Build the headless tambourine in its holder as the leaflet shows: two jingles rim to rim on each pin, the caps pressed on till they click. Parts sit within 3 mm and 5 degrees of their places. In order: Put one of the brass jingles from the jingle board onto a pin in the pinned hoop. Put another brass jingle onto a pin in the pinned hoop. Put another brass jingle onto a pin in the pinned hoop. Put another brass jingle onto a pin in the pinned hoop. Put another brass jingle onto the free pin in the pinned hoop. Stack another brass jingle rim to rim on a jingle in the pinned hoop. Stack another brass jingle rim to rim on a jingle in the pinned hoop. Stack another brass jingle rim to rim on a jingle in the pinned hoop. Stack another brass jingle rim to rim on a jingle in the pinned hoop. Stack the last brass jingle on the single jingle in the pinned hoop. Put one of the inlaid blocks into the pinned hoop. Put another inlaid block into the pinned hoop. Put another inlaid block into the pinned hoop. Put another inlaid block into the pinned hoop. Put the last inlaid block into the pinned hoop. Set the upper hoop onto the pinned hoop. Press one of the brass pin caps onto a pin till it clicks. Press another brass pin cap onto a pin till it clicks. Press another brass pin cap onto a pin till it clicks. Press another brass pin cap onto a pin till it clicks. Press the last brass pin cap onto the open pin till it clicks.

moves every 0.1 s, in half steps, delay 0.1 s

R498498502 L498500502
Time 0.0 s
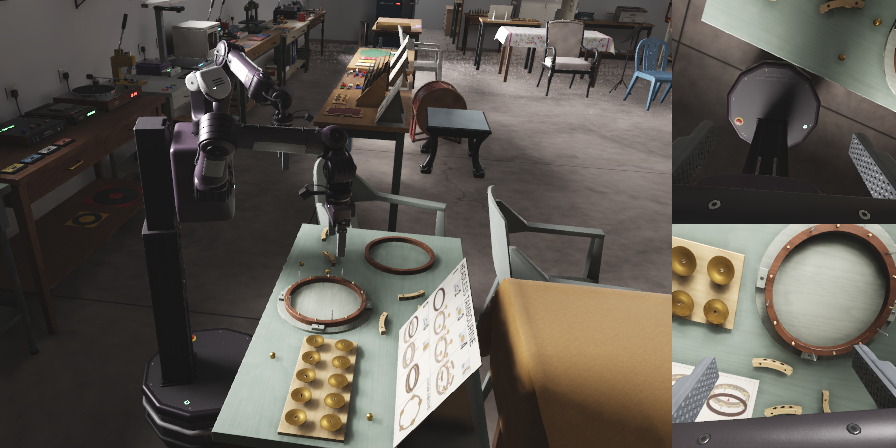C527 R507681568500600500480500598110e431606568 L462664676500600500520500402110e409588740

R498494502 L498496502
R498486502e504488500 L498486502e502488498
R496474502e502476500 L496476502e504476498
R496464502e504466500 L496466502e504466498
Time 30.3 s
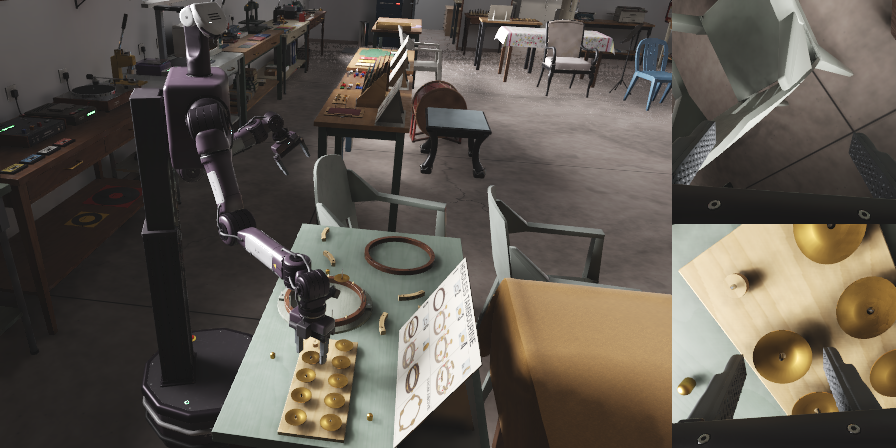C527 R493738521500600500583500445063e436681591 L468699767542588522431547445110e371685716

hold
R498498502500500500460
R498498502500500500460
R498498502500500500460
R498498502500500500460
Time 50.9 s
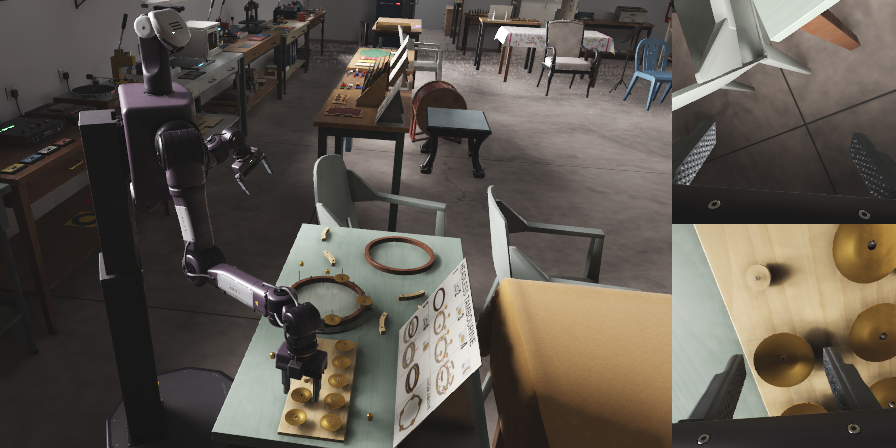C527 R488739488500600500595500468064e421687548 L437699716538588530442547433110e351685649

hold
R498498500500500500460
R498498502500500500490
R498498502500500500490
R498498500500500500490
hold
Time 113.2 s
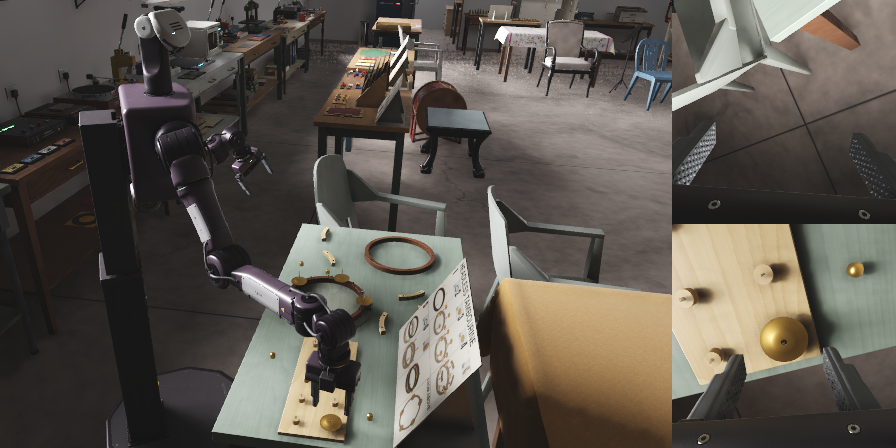C527 R506729468500600500595500468063e441676530 L437699716538588530442547433110e351685648

hold
hold
hold
R498512502
R498526502
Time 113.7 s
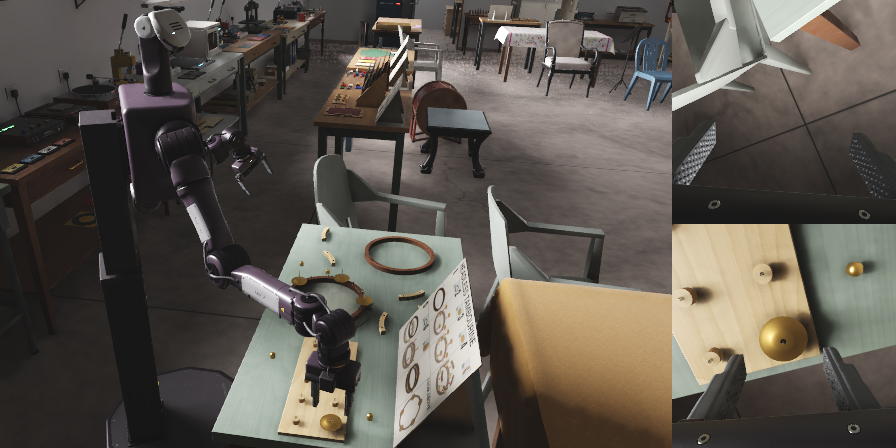C527 R506729468500600500595500468063e440676530 L437699716538588530442547433110e351685648

R498534502
R498536502
R498532502
R498524500
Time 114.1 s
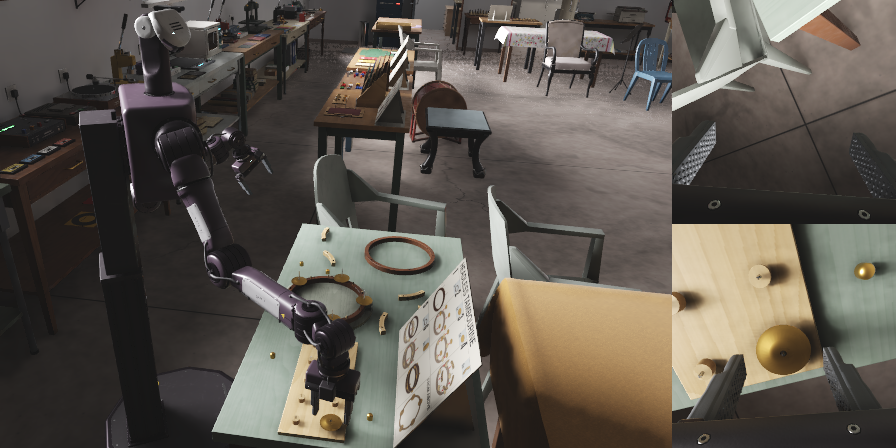C527 R506736468500600500595500468063e441676530 L437699716538588530442547433110e351685648

R498512500
hold
hold
R498498502500500500460
R498498502500500500460
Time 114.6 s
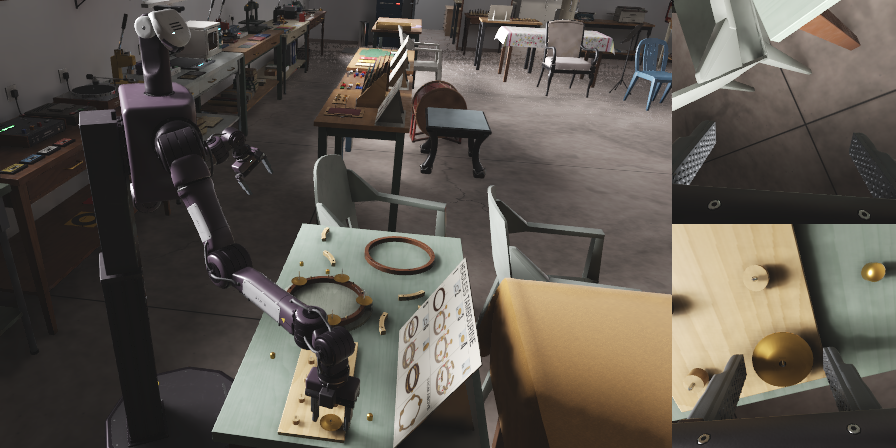C527 R506740468500600500595500468063e441676530 L437699716538588530442547433110e351685648

R498498500500500498460
R498498500500500498460
R498498502500500500460
R498498502500500500490
R498498502500500500490
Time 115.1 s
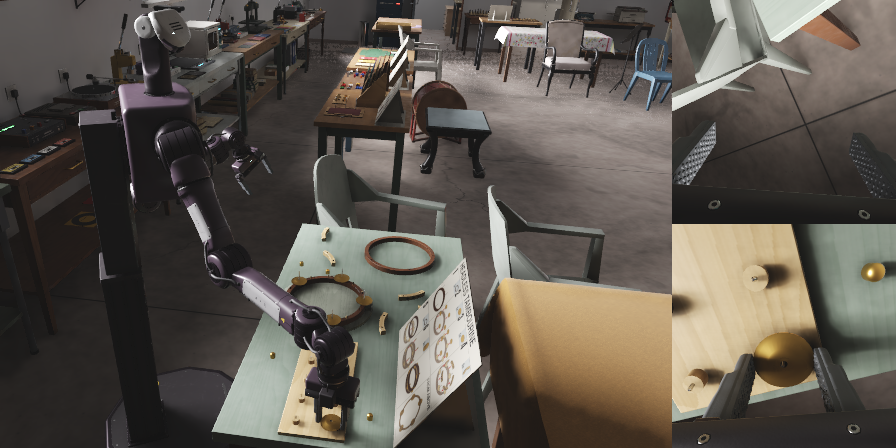C527 R506740468500600500595500468048e441676530 L437699716538588530442547433110e351685648

R498498502500500500490
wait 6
R496496502
hold
R498498502
hold
hold
R498478502
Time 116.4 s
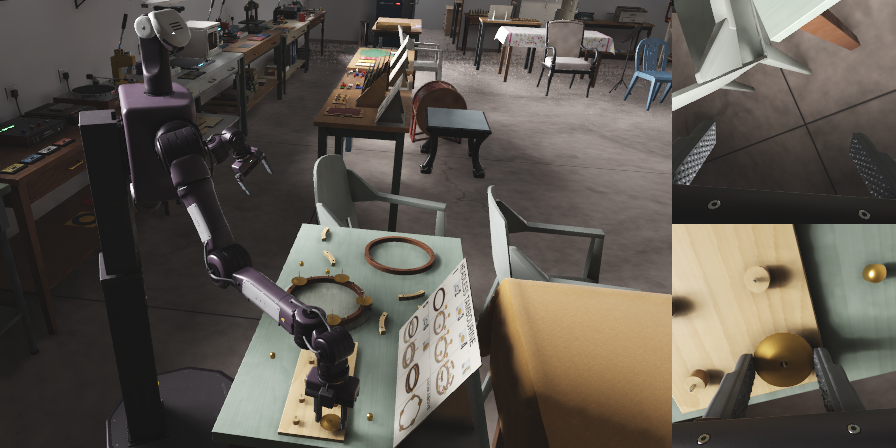C527 R506740468500600500595500468048e441676531 L437699716538588530442547433110e351685648

R498456504
R497436514
R494426530
R493436556
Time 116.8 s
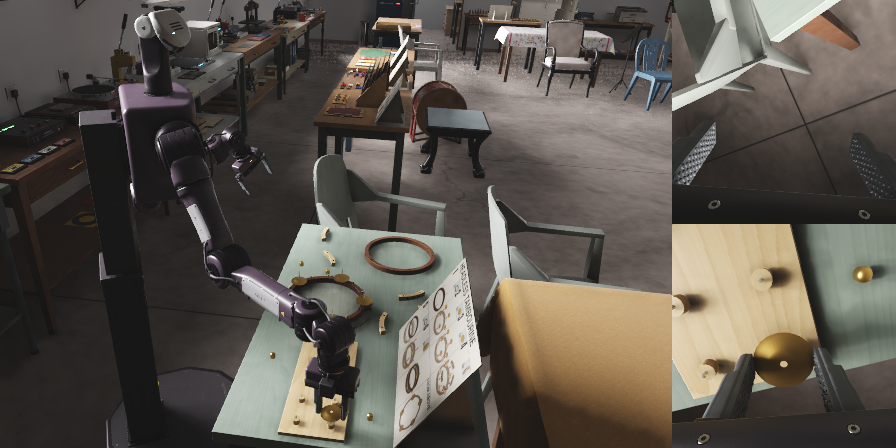C527 R506732470500600500595500468048e440677532 L437699716538588530442547433110e351685648

R494456580
R493474596
R491488602
R486498605e461522548
